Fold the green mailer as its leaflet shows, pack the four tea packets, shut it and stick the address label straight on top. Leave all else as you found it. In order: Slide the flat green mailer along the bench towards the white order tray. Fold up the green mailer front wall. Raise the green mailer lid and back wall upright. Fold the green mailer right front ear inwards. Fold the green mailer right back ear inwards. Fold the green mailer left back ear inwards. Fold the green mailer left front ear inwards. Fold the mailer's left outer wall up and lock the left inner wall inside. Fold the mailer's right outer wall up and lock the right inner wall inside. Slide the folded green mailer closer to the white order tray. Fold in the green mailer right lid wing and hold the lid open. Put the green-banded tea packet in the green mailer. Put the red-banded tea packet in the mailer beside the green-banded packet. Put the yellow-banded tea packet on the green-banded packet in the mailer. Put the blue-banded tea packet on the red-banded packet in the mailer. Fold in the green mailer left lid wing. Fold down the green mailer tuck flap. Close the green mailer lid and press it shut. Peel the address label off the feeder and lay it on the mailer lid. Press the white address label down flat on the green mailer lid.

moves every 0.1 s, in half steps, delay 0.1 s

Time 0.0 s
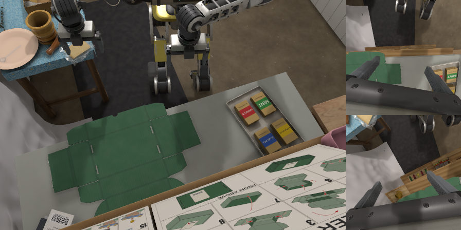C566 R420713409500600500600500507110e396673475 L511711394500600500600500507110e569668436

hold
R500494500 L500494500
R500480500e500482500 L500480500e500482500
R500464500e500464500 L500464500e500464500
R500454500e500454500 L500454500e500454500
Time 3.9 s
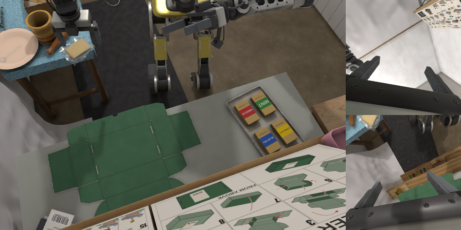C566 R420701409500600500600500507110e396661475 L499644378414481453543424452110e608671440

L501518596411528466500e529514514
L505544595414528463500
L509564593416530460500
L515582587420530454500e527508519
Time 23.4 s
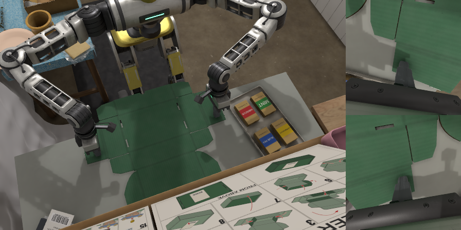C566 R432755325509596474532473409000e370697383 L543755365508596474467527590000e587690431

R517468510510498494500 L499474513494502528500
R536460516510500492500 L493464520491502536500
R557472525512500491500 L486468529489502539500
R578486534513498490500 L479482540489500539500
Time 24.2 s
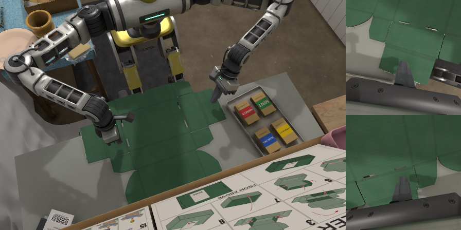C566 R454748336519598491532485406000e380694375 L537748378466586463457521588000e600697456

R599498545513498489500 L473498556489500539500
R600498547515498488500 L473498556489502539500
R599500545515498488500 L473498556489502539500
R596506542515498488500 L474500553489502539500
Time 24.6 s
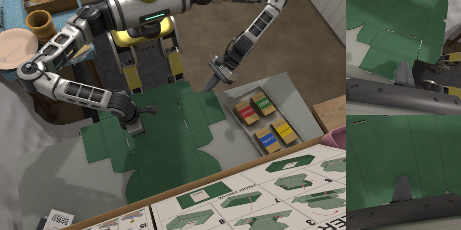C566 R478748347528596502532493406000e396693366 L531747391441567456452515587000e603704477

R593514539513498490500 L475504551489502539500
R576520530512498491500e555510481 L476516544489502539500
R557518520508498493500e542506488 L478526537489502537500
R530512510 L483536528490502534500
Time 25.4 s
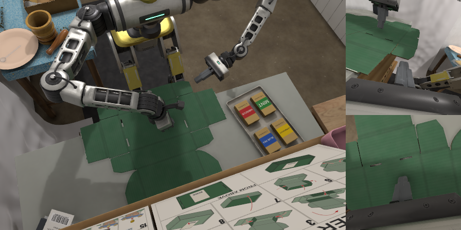C566 R499752356535593512534500406000e409695361 L522759406416521450449501586000e600716489

L497512503
hold
hold
R502514499 L473506491
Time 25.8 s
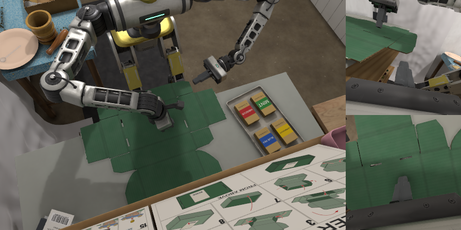C566 R499752356535593512534500406000e408695361 L522761406415514450449500586000e600718489

R504526499 L443508482e498530462
R504532500 L421506473
R504528500 L415500469
R503528501 L419496470
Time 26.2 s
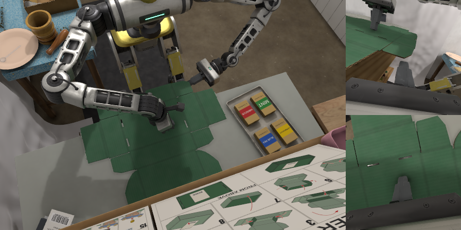C566 R499755355535593512534499406000e409697361 L511762403415514450449500586000e599724482

R503528501503500501500 L433492473500500500500
L459470488501500497500
L481448501502500495500
L498438494503500492500
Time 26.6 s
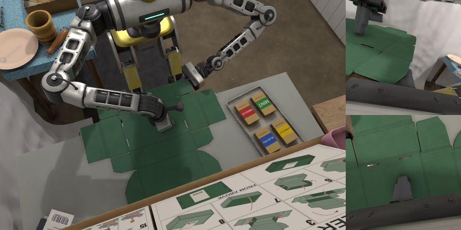C566 R499755355536593512534499406000e409697361 L497759398415515450449500586000e596731471

L502436482504504494500
L503442471505508491500
L502452463506510489500
L507462452506510487500
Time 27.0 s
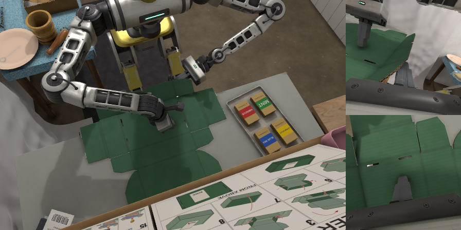C566 R499755355536593512534499406000e409697361 L498747395415523453451500587000e600711459

L510470442507512486500
L512482433509512484500
L513498428508514482500
L512512433507514484500e468456442
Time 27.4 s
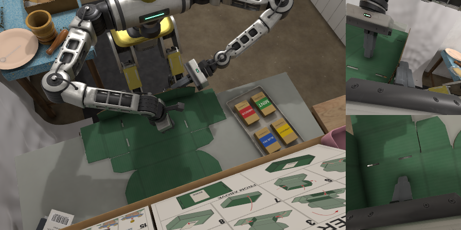C566 R499755355536593512534499406000e409697361 L499742384414535462459500591000e596692445

L510520442504512488500
L507520458503508490500
L506512476500502496500
L501498497
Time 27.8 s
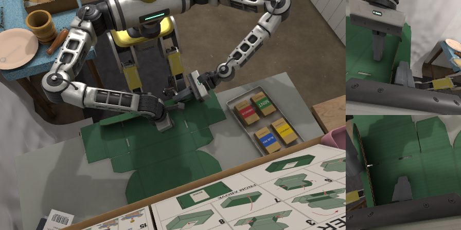C566 R499755355536593512533499406000e409697361 L501745376415543471468499595000e592689439

L496482523497500503500
R503518501 L491478549498502505500
R503500501 L491492564500504504500
R500492511501500502540 L500490560504502505510
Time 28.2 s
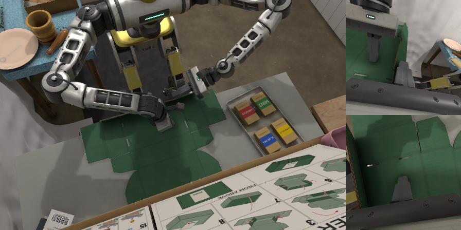C566 R499755355536593512534499406000e409697361 L499742381414542471468500595000e594688442

R494490524500500500540 L514468542509500507508
R488494535499500498540 L530450522514498507500
R486500536500500500540 L542452507518496508507e506462543
R490504530500500500540 L551462488521494509514e504474533
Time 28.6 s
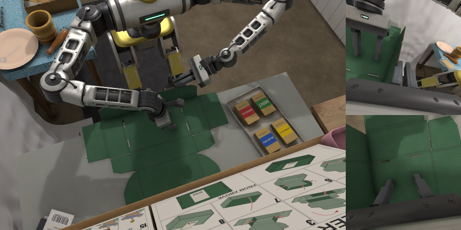C566 R498754360535593512534500406052e407696362 L502736390412540473468493595006e597685452

R495510515500500500520 L564476466523494508500e504500516
R499516503 L572490448523494510509
R500520500 L574498436523494510500e502526484
R500518500495500498500 L566504427523494510520e493522460
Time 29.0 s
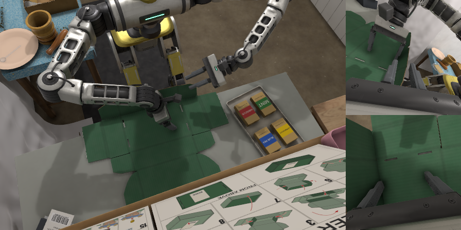C566 R497755363535593512533500406100e406696362 L515730384411538476465476591029e598683456

R500514500485500495500 L552514415526494511500e482518438
R500510500478500494500 L538518405526494511522e471520421
R500510500474500493500 L530522402523492510500e463522416
R500510500473500491500 L526524402523492508520
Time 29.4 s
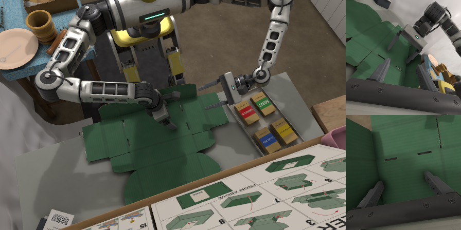C566 R497754363539592503533489406100e403695363 L528733365408534479465455582071e592689440

R500510500473500491500 L522524403523492508500
R500512500478500494500 L519522413521494509511
L518518431516494507500
L513512452510494505500
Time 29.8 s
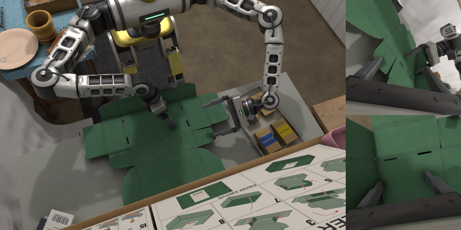C566 R496752364544589489532473409100e401694364 L532737347407531481465440572102e582697424

hold
hold
hold
L501502497
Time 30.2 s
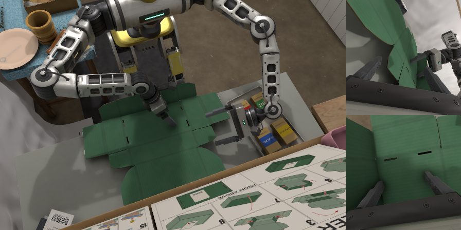C566 R496752364544589489532473409100e401694364 L533738342407531480465437569102e580699421

L504502488499502498500
L507502474501504497500
L493506466501504497500
L469512471501502497500
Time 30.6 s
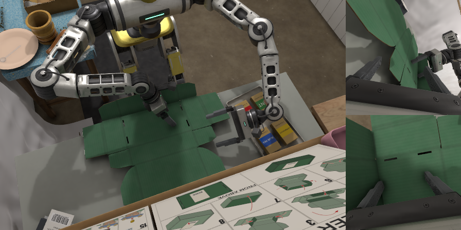C566 R496752364544589489532473409100e401694364 L534738340407532481465438570102e576700419

L452518476
L445518474501498497500
L445518474501496497500
L448516477
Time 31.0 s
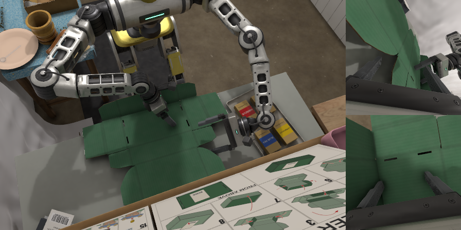C566 R496752364544589489532473409100e401694364 L524741334408534482464438569102e568703412

R500520496501500502500 L464512484e476498488
R500522496511500506500 L484506491500498500500e491498493
R502526495518500508500 Le499494498
R501526497521500509500
